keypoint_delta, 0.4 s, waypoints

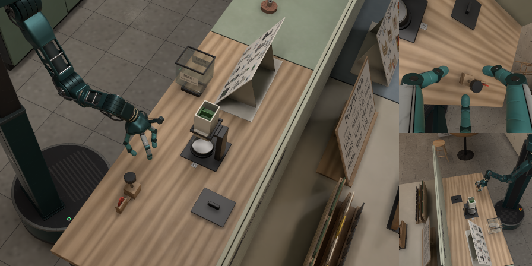R -129 1540 1009, 26 87 -43, -61 -20 -77, 76, tips 0 -46 152, 40 23 153, -40 23 152. Base. Camera 1733, 4 81 58, 100 -5 0

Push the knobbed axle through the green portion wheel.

R473516410485511546428549593t500500500i500500500m500499500 B500500500
